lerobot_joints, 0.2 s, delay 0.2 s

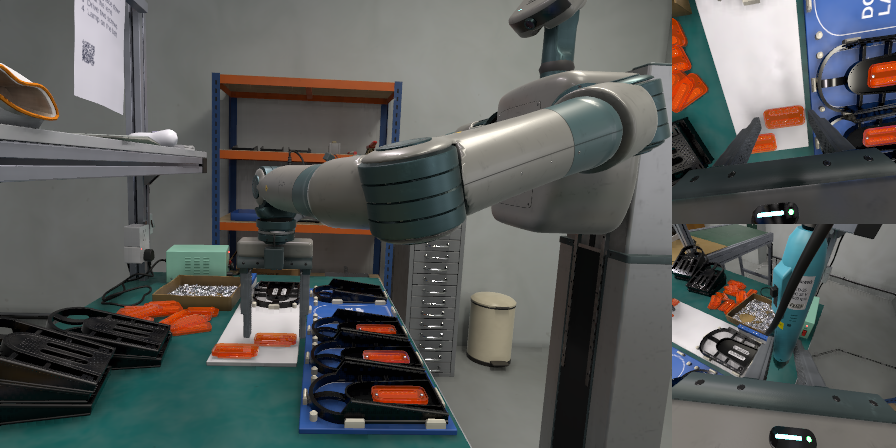R joints 74 74 -88 131 -148 44 -120, 622 -307 178, 77 28 -58, 34 -94 -1, 36. L joints 72 33 -83 98 75 -89 -25, 608 152 34, -1 0 -100, -100 -1 1, 87. Torso joints 657. Base. Camera 531 885 328, -4 -99 -13, -100 3 4
{"right_j1.pos": 73.6, "right_j2.pos": 74.1, "right_j3.pos": -87.9, "right_j4.pos": 130.7, "right_j5.pos": -147.9, "right_j6.pos": 43.8, "right_j7.pos": -120.0, "right_grip.pos": 28, "left_j1.pos": 72.2, "left_j2.pos": 32.6, "left_j3.pos": -83.4, "left_j4.pos": 97.8, "left_j5.pos": 74.9, "left_j6.pos": -89.1, "left_j7.pos": -24.7, "left_grip.pos": 68, "t1.pos": 656.8, "forward.pos": 0.0, "left.pos": 0.0, "turn_left.pos": 0.0}

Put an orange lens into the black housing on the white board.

{"right_j1.pos": 73.5, "right_j2.pos": 74.2, "right_j3.pos": -87.9, "right_j4.pos": 130.9, "right_j5.pos": -148.2, "right_j6.pos": 43.8, "right_j7.pos": -119.8, "right_grip.pos": 20, "left_j1.pos": 71.6, "left_j2.pos": 32.5, "left_j3.pos": -83.6, "left_j4.pos": 97.6, "left_j5.pos": 74.1, "left_j6.pos": -88.6, "left_j7.pos": -24.7, "left_grip.pos": 68, "t1.pos": 657.0, "forward.pos": -0.1, "left.pos": 0.0, "turn_left.pos": 0.0}
